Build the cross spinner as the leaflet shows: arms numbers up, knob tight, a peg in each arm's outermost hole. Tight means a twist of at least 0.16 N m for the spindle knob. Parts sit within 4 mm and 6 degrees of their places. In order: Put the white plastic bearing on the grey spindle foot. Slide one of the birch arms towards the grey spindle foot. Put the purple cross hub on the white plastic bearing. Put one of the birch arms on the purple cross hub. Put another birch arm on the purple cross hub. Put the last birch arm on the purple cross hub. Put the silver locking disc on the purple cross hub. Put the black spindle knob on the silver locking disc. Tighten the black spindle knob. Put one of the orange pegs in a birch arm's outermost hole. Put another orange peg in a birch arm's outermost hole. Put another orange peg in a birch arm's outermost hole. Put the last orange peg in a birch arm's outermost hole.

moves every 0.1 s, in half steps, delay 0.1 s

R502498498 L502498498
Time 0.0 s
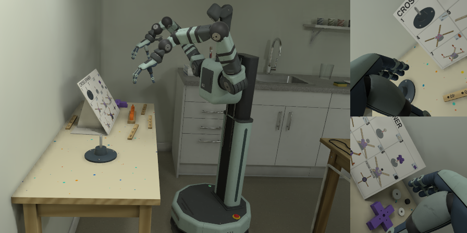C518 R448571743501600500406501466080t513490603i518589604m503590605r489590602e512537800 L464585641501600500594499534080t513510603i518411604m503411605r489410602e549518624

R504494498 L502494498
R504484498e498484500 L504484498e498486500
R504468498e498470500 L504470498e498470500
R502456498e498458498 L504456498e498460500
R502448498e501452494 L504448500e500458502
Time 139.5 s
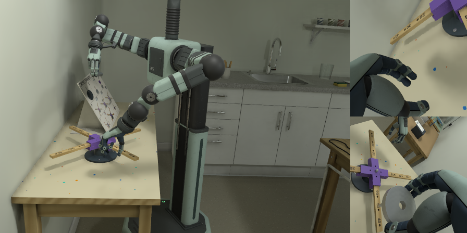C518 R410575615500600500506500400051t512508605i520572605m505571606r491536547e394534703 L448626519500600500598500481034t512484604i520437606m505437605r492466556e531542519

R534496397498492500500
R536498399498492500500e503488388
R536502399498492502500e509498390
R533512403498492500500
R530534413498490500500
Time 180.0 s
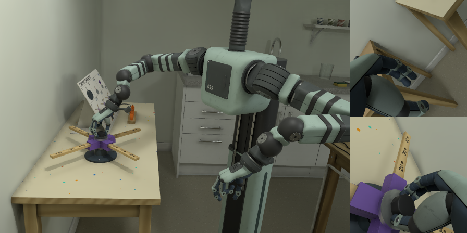C518 R426632570501600500408501460025t511520604i520558605m505558604r491534551e467563643 L544626457501600500600499503034t512484604i520437606m505437605r492466556e634568461

R500498504500534500500t502506499r500501498
Rt502504499i499498499m500498499
Ri500498499r500501499
Rt501506499i500497499r500501501
Rt500507499m500497499r500500501
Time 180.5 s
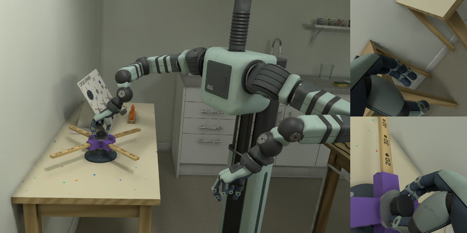C518 R426632570500600500401500487028t512518604i520559605m505559605r491535548e463565636 L544627457501600500600499503034t512484604i520437606m505437605r492466556e634568462

Rt500503500i499499500m500499500
R500498504500498500500t500499500i499500500m500500501r500499499
R502498504500480500500i500501500m500501500r500500499
R502500502500456500500t500499500i500501500m500501500
R502500502500430500500i500502500m500502500
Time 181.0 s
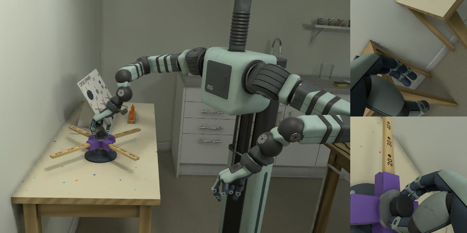C518 R426632570501600500403501476030t512516604i520560605m505559605r491535548e464564638 L544627457501600500600499503034t512484604i520437606m505437605r492466556e634568462

R502498502500410500500t499498500i500503500m500503500e535486550
R500498500500400502500t500496500i500505500m500506500r500499502
R500498498498398502500r500499504
R500498498498400500500i500503500r500499505
R502498500500402500500r500499505
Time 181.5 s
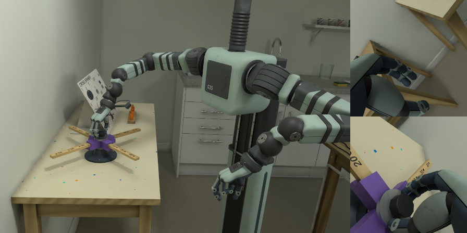C518 R425632570500600501454501411039t512513604i520565605m505565605r491534551e470561648 L544626457501600500600499503034t512484604i520437606m505437605r492466556e634568461

R502498500500402500500
R502498498498402500500e452502424
R504496498498418500500r500500501
R504498498500442500500
R504498500500468500500
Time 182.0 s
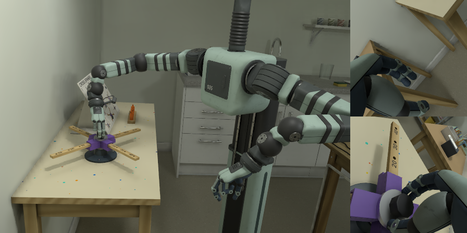C518 R425632570500600500530500405041t512512604i520566605m505566605r491533555e460560633 L544626457501600500600499503034t512484604i520437606m505437605r492466556e634568461

R504498500500488500500
hold
hold
Rt501501500i500499500m500499500
Rt501505500i500495500m500496500
R502500500500502500500m500495500
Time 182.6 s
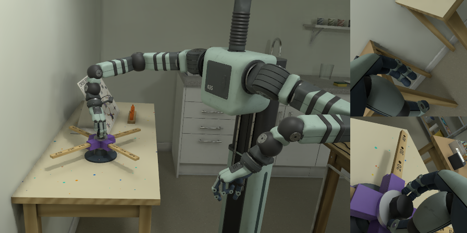C518 R426632570500600500544500410041t512512604i520566605m505566605r491533555e458559628 L544626457501600500600499503034t512484604i520437606m505437605r492466556e634568462

R502500502500506500500t500505500i500495500m500495500
R502498502500526500500t500504500i500496500m500495500
R502498502500550500500t500504500i500497500
R502498504500572500500t501506499m500498499
R504500504500590500500t502516496i499493498m500494498r500501498
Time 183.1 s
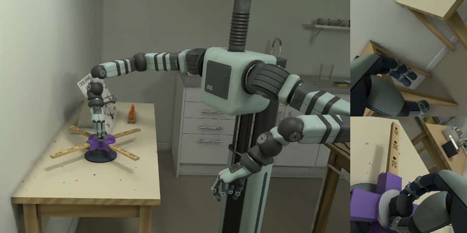C518 R425632570501600500525500403029t512517605i520559605m505558605r491533555e461560634 L544627457501600500600499503034t512484604i520437606m505437605r492466556e634568462

R504500502500596500500t504525492i498488497m500490496r500500497
R502498500500598500500t504523493i498488496
R502498500498600500500i498486496m499488496r500500498
R502498500498600502500t504520495i498487497m499489497r500500498e504508502
R502498500500596500500t504518495i499489497m500491497r500500498
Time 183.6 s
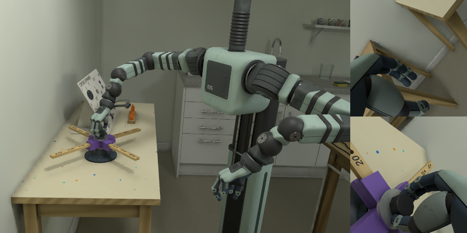C518 R426632570501600500441501419025t511520604i520559605m505557604r491534552e470560648 L544626457501600500600499503034t512484604i520437606m505437605r492466556e634568461

R504500500500590500500t503514496i499492498m500494498r500500498
R502500500500576500500t503510498i499494499m500496499r500501498e466520448
R502498500500556500500t502507499i499495499m500497499r500501498
R500498502502532500500r500501498
hold
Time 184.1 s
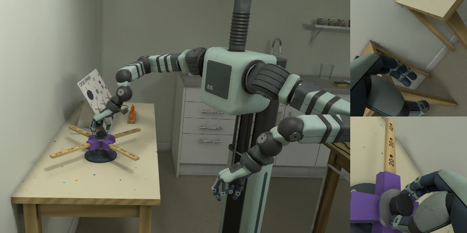C518 R426632570501600499402501481026t512519604i520559605m505557605r491535549e464564638 L544626457501600500600499503034t512484604i520437606m505437605r492466556e634568461

Rr500501499
Rt503509498m500498499r500501499
hold
hold
Rt502512498i499494499m500496499
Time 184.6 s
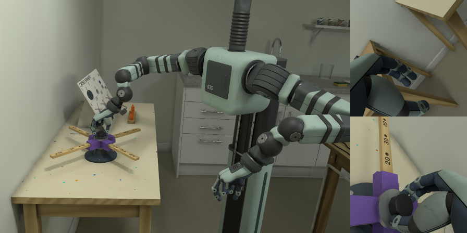C518 R426632570501600500401501486027t512518604i520558605m505557605r491536547e463564636 L544626457501600500600499503034t512484604i520437606m505437605r492466556e634568461

Rt502514497i499492499m500495499
R500498502500502502500t502515496i499492498
Rt502513497i499493498
R500498500500500500500t502511498i499494499m500497499
Rt501510498i499495499m500498499
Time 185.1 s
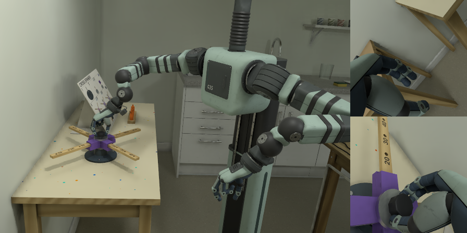C518 R426632570500600500401500486026t512519604i520558605m505556605r491536547e463564636 L544626457501600500600499503034t512484604i520437606m505437605r492466556e634568461

Rt501506499i499497499m500499499
Rt500501500i500499500m500499500
R502498498500490500500t501500500i500501500m500501500
R502498498500468500500t500500499
R502498500500444500500t501500500i500501500m500501500
R502498500500420500500i500502500m500501500
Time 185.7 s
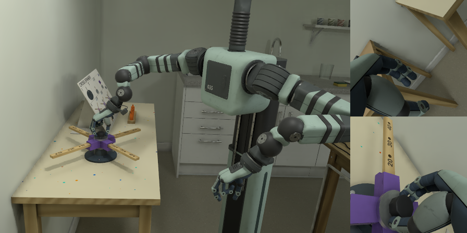C518 R426632570501600501403501475029t512516604i520559606m505558605r491536547e465563639 L544627457501600500600499503034t512484604i520437606m505437605r492466556e634568461

R502498500498406500500t500496500i500504500m500504500e529486542
R502498500498402502500t500495500i500506500m500509500r500499503
R502498500500400502500t500496500r500499504
R500498500500400502500t500499500m500504500r500500505
R502500500500402500500r500499505e467510456
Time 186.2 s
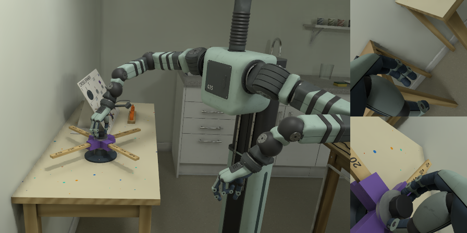C518 R426632570500600501446501416038t513513604i520564606m505564605r491535548e470560647 L544626457501600500600499503034t512484604i520437606m505437605r492466556e634568461

R502498500500402500500
R504498498500410500500r500499503
R502496498500430500500
R504498498500454500500
R504498500500480500500
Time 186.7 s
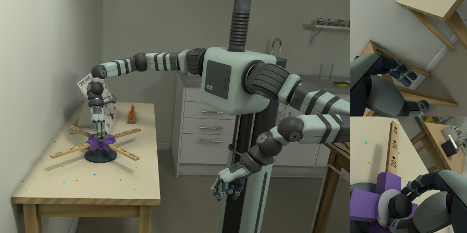C518 R425632569500600500535500406040t513513604i520566606m505566605r491534555e460559631 L544626457501600500600499503034t512484604i520437606m505437605r492466556e634568461

hold
hold
hold
R502500500t500503500i500497500m500497500
Rt500505500i500494500m500495500
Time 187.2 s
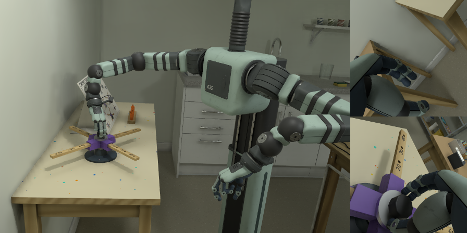C518 R426632569500600500543500410040t513513604i520566606m505566605r491534555e458559628 L544626457501600500600499503034t512484604i520437606m505437605r492466556e634568462

Rm500495500
R504500502500504500500t500504500i500495500m500495500
R504500502500524500500t500504500m500496500
R502498502500550500500m500499500
R502498502500574500500t501513497i499494498m500496498r500500499
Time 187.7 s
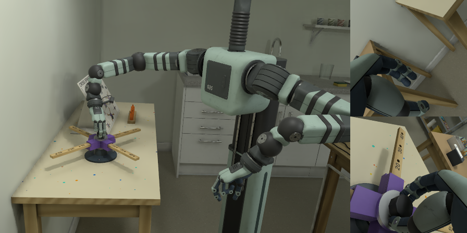C518 R426632569500600500536500407029t512517605i520559606m505559605r491534555e459559631 L544627457501600500600499503034t512484604i520437606m505437605r492466556e634568462

R502500502500590500500t503523493i498488496m500491496r500500497
R504498502498598500500t504523493e542504559
R502498500498600500500i498486497m500490498
R502498498500600500500t505519495i499487497m500491498r500500498
R502498500500598500500t505518495m500492498r500500498
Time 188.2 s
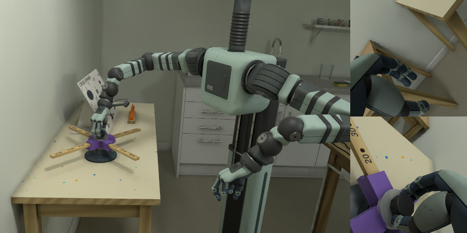C518 R426632570501600501456501410024t511521604i520558605m505557604r491534552e470560647 L544626457501600500600499503034t512484604i520437606m505437605r492466556e634568461

R504498500500594500500t504515497i499491498m500495498r500500498e488520481
R504500500500590500500t504509498i499494499m500497499r500500498
R504500500500576502500t503506499i499495499m500499499r500501498
R502498500500556502500t503504499i499496499m500499500
R500498500500532500500t503503500i499496499m500499500r500501499
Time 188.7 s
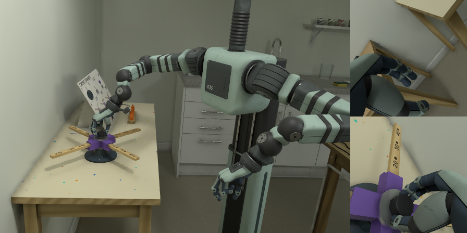C518 R426632570501600500406501467025t511520604i521558606m505558605r491534550e466564641 L544626457501600500600499503034t512484604i520437606m505437605r492466556e634568461

R500498500502512500500r500500501
Rt503507499i499495499m500498499
Rt503508499r500501500
Rt503509499i499494499m500497500r500501499
hold
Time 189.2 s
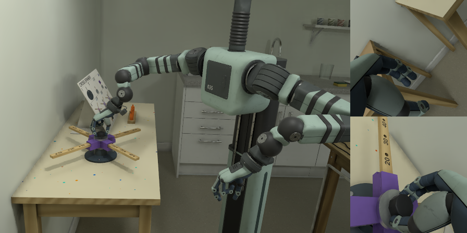C518 R426632570500600500401500486026t512519605i520558606m505557605r491536549e463565636 L544626457501600500600499503034t512484604i520437606m505437605r492466556e634568461

hold
R502498498t503506499i499495499m500499499
Rt503505499i499496499r500499501
Rt503504499m500500499r500499502
Rt502503499i500497499r500499503
Rt502504499
Rt501503500i500498500r500500501
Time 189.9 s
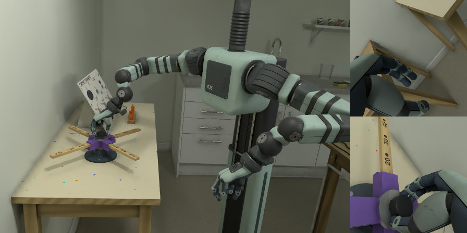C518 R426632570500600500401500486027t512518604i520558606m505558605r491535551e463565636 L544626457501600500600499503034t512484604i520437606m505437605r492466556e634568461

Rt500501500i499500500r500500499
R504498500500490500500t500499500m500501500r500500498
R504500500500468500500i500501500
R504500500500444500500t501499500i500501500m500501500
R502498500500422500500t501498500i500501500m500501500
R502498500500410500500t500496500i500504500m500504500
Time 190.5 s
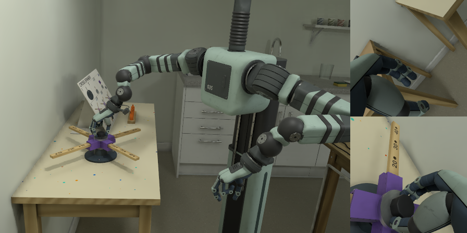C518 R426632570500600501407501464030t511517604i520560606m505559605r491535550e467563642 L544627457501600500600499503034t512484604i520437606m505437605r492466556e634568462

R502498500500404502500t500495500i500507499m500507500r500500502
R500498500498402502500t501497500m500507500r500499504e502500502
R500498500500400500500t501499500i500503500m500503500r500499505
R502500500500402500500
R502498500500402500500
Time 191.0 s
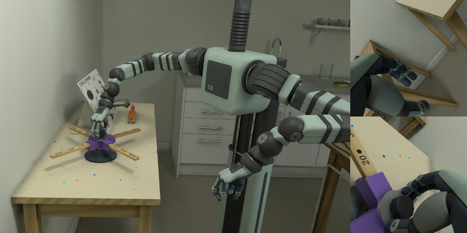C518 R426632570500600501469501405042t512512604i520566605m505567605r491534553e469561646 L544626457501600500600499503034t512484604i520437606m505437605r492466556e634568461

R502498500500408500500r500500501
R502496498500428500500
R504496498500452500500e469498440
R504498500500476500500
hold
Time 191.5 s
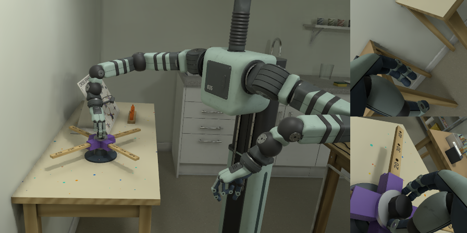C518 R426632569500600500540500409041t512512604i520566606m505566605r491534555e459559629 L544627457501600500600499503034t512484604i520437606m505437605r492466556e634568461

hold
hold
R502498500t500503500i500497500m500498500
R502498500500502500500t500505500i500495500m500496500
Rt500505500i500494500m500496500
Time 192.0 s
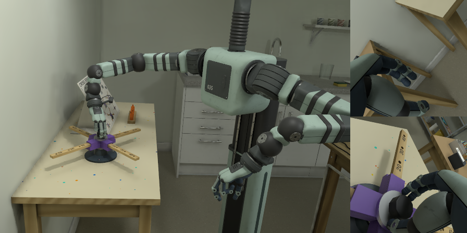C518 R426632569500600500544500410040t512513604i520566606m505566605r491534555e458560628 L544626457501600500600499503034t512484604i520437606m505437605r492466556e634568462

R502500502500506500500t500505500i500494500m500496501
R502498502500524500500t500499500m500496501
R502498502500548500500t500501500i500498500m501500500
R504500502500574500500t501508499i500496499m500498499r500500499
R504500502500590500500t502518496i499492498m500494497r500500498
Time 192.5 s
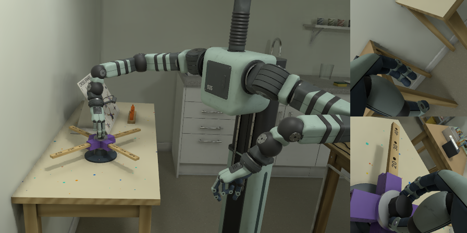C518 R426632569500600501525500403031t512516605i520558606m505560606r491534555e461561634 L544627457501600500600499503034t512484604i520437606m505437605r492466556e634568462

R502498500498598500500t503526492i498487496m499489496
R500498500498600500500r500500498
R500498500498598500500t503522494i498486496m500490497r500500498
R500498500500598500500t503519494i498487496m500491497r500500498e502510502
R500498502500596500500t502517496i499490498m500492498r500500498
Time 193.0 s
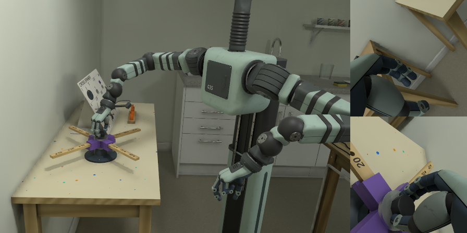C518 R426632570501600500448501414025t512521604i520557605m505559604r491534553e470561648 L544626457501600500600499503034t512484604i520437606m505437605r492466556e634568461

R500498502500590500500t502512497i499493498m500495499r500500498
R500498504500574500500t502508499i499494499m500497500r500500498
R500498504500556500500t502504499i499496499m500498499r500501498
R500498504502534500500t502503499i499497499m500499499e478514461
Rt501503499r500501500
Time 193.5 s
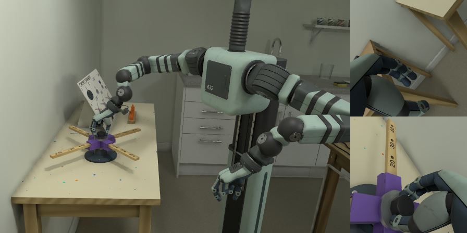C518 R426632569501600499402501481026t512519605i520558606m505559605r491534549e464565638 L544627457501600500600499503034t512484604i520437606m505437605r492466556e634568461

Rt501505499i499495499m500499500
Rt501509499i499493499m500497500
R502498502t501511498m500496499
R502498504t500504499i500497499m500498499
R502496504500498500500t500499500i500501500m500501500
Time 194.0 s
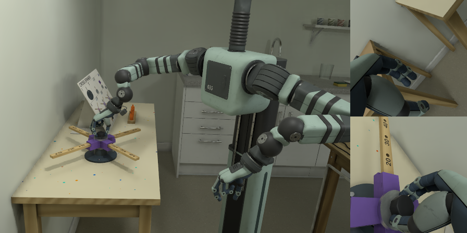C518 R426632570500600500401501486026t513519604i520557606m505559605r491535549e463566636 L544627457501600500600499503034t512484604i520437606m505437605r492466556e634568462

R502498504500480500500t500499500
R502498504500456500500t500499500i499501500m500502500
R502498504500432500500t500499500i500501500
R502498500498414500500t499497500i500502500m500503500
R502498500498404502500t499495500i500506499m500505500r500500501
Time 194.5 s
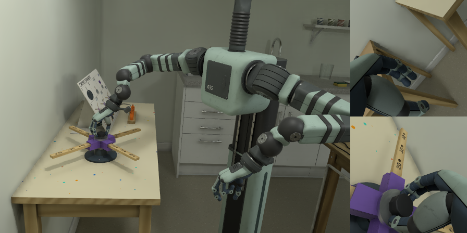C518 R426632570501600501413501450031t513517604i520561606m505561605r491535549e468563644 L544626457501600500600499503034t512484604i520437606m505437605r492466556e634568462

R500498498498400502500t500496500i499507499r500499503e511496513
R500498498498400500500t500498500r500499504
R502498500500402500500i500502500r500499504
R500496500500402502500i500499500r500500503
R502498500500402500500
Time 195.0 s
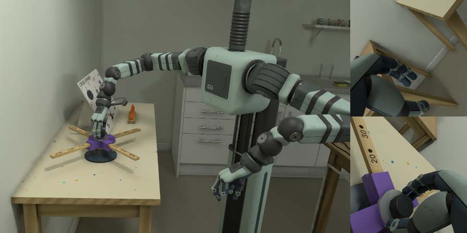C518 R426632570500600501487501401041t513513605i520567605m505566605r491534554e468561645 L544626457501600500600499503034t512484604i520437606m505437605r492466556e634568461

R502498498498418500500
R502496496498440500500
R504498500500466500500
R504498502
hold
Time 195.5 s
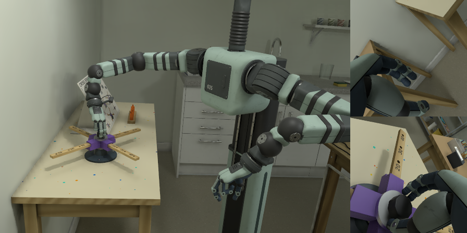C518 R426632569500600500543499410040t513513605i520566605m505566605r491534555e458559629 L544627457501600500600499503034t512484604i520437606m505437605r492466556e634568462

hold
Rt500501500
R500500498t500504500i500496500m500496500
Rt500505500i500495500
R502500500500504500500t500505500m500496500
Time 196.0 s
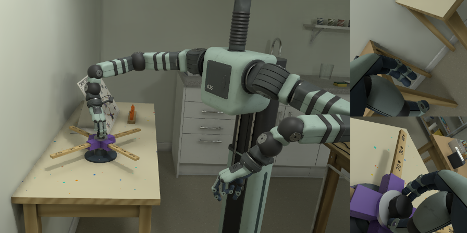C518 R426632569500600500543500410037t513514605i520564605m505564605r491534555e458559628 L544626457501600500600499503034t512484604i520437606m505437605r492466556e634568462

R504500502500524500500t500505500i500496500m500496500
R504498502500550500500t500499500i500496500m500496500
R504498502500574500500t501507499i500498500m500498500
R502500502500590500500t503518496i499494499m500494498r500500498
R500498502500596502500t503528491i499489497m499489496e544506559
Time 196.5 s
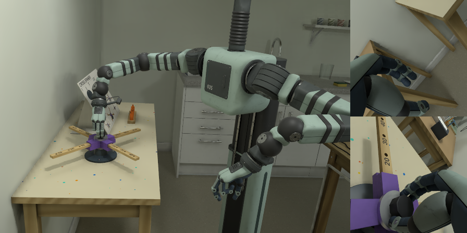C518 R426632570501600501501501400028t512518604i520559605m505559605r491534555e464560639 L544626457501600500600499503034t512484604i520437606m505437605r492466556e634568462

R500498500500598500500t503526490i498487496m499488495r500500498
R500498500498600500500t502525491i498485496m499486495r500500498
R500498500498600500500t502522493i498487497r500500498
R500498502500596500500t501521493i499489497m500488496r500500498
R500498502500590500500t501517495i499492498m501492497r500500498e473524459
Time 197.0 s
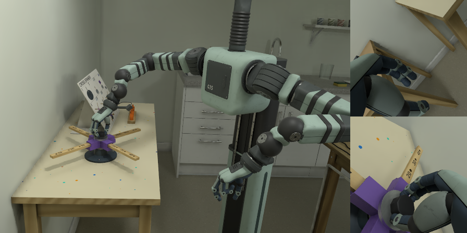C518 R426632570501600500421501439025t513521604i520558605m504558605r491534552e470561647 L544626457501600500600499503034t512484604i520437606m505437605r492466556e634568461

R500498504500574500500t500512497i500495499m501494499r500500498
R500498504500556500500t500509498i499496499m500496499r500501498
R500498504502534502500t500507498i499497499m500496499r500501498
Rt500507499m500497499r500501498
Rt501509498i499496499m500495498
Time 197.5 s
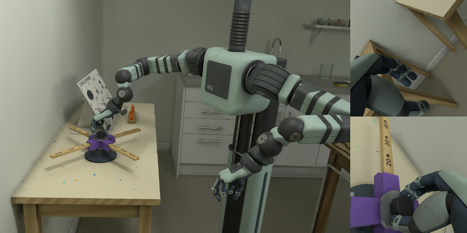C518 R426632570500600500401500486027t512519604i520559605m505559605r491535548e463565636 L544627457501600500600499503034t512484604i520437606m505437605r492466556e634568461

Rt501515497i499493499m500493498r500501499
hold
Rt500506499i500497499m500497499
R499498506500498498500t500499500i500501500m500501500r500499500
R501498506500480498500
R502500504500456500500t499499500i500501500m500501500
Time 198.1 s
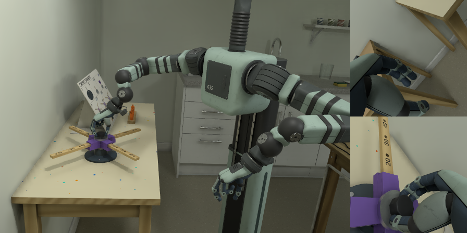C518 R426632570500600500401500486028t513518605i520559605m506559605r491536547e463565636 L544627457501600500600499503034t512484604i520437606m505437605r492466556e634568462

R502500504500430500500t499499500i500501500m500502500
R502498502500410500500t499498500i500503500m500503500
R500498500498400500500t499495500i499506500m500506500r500500502
R500498498498398500500t500496500i499506500r500499505
R500496498498398502500r500500505e491504489
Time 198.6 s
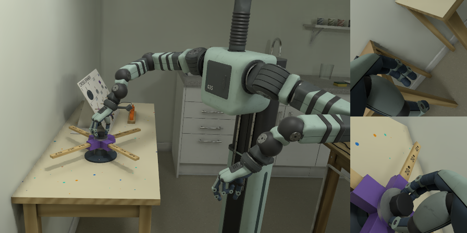C518 R426632571501600501430502428035t512515605i520563605m506563605r491535548e470560647 L544626457501600500600499503034t512484604i520437606m505437605r492466556e634568461

R502498498498400502500i500501500r500499505
R502498500498402500500i501499500r500500504
R500498500500402500500
R502496498500420500500i500499500
R502496498500442500500
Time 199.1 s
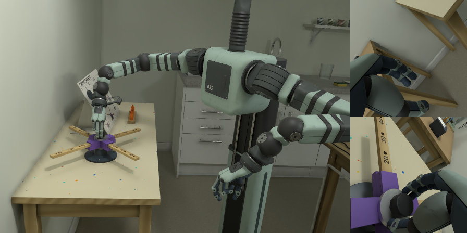C518 R425632570500600501516500401041t512513605i520566605m506566605r491534555e463560637 L544626457501600500600499503034t512484604i520437606m505437605r492466556e634568461

R504498500500468500500
hold
hold
hold
R500498500t500501500i500499500m500499500
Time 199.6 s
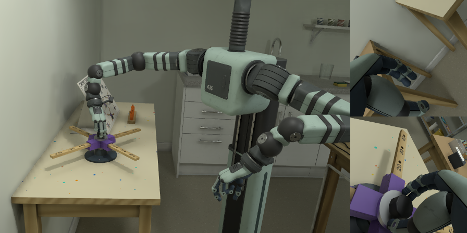C518 R426632570500600500543500410041t512513605i520566605m506566605r491534555e458558628 L544626457501600500600499503034t512484604i520437606m505437605r492466556e635568462

R500498498t500505500i500496500m500496500
Ri500495500m500495500
R502500498500504500500t500505500i500495500m500495500
R502500500500524500500t500505500i500495500m500495500
R502500502500550500500i500499500m500499500e530520556
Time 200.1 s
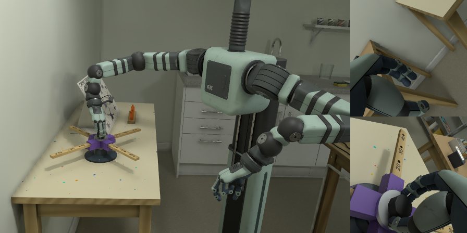C518 R426632569500600500542500409032t512516605i520561605m506561605r491534555e458558628 L544627457501600500600499503034t512484604i520437606m505437605r492466556e634568462

R504500504500574500500t502514497i500495499m500496498r500500498
R504500502500590500500t504523493i499491498m499492497
R502498500498596502500t505524492i499489496m499491496r500500498
R502498498498598502500i498486497m499489497r500500498
R502498498498600500500t505520494i498487497m500490497r500500498
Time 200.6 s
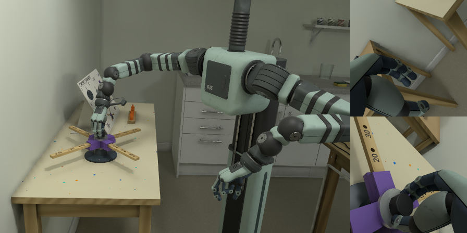C518 R425632570500600501474501403025t511521604i520560605m505558604r491534553e468561645 L544626457501600500600499503034t512484604i520437606m505437605r492466556e634568462

R502498498498598500500r500500498e502510498
R502498498500594500500t504518495i499490498m500493498r500500498
R504498498500590500500t503513497i499493498m500496499r500500498
R502498498500574500500t503509498i499495499m500498499r500501498
R500498498500556500500t503506499i499496499m500498500r500501498
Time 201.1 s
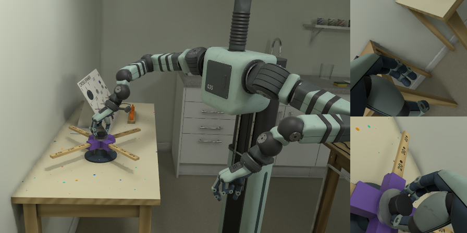C518 R426632570501600500408501460026t511520604i520559605m505557605r491534550e468563644 L544626457501600500600499503034t512484604i520437606m505437605r492466556e634568461

R500498498502532502500t503506499r500501498e478516461
R500498500502512502500t503509499i499494499
Rt504513498m500497499r500501499
Ri499493498
Rt503511498i500494499
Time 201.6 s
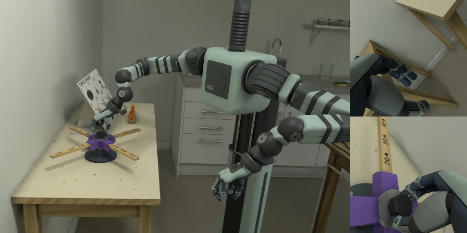C518 R426632570500600500401500487027t511519605i519559605m505557605r491536548e464566636 L544626457501600500600499503034t512484604i520437606m505437605r492466556e634568461

R500498498t501504499i500497499m500499499
R500498496500498500500t500499500i500501500m500501500r500499500
R502500496500480500500
R502500498500454500500t500499500i500502500m500501500
R502498500500432500500m500501500
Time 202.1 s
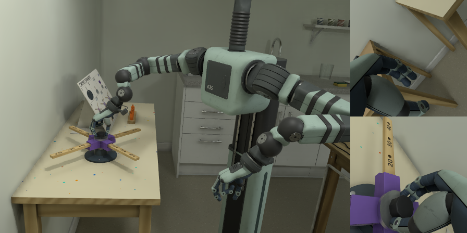C518 R426632569500600500403500476030t510517605i520560605m505559605r491535548e464565638 L544627457501600500600499503034t512484604i520437606m505437605r492466556e634568461

R502498502500416500500t501498500i500503500m500503500
R502498502500404500500t501495500i500506500m500508500r500500502
R500498500500400502500t501496500i500505500m500508500r500499504e509498511
R500500500500402500500i500503500m501504500r500498505
R502500500500402500500r500499505
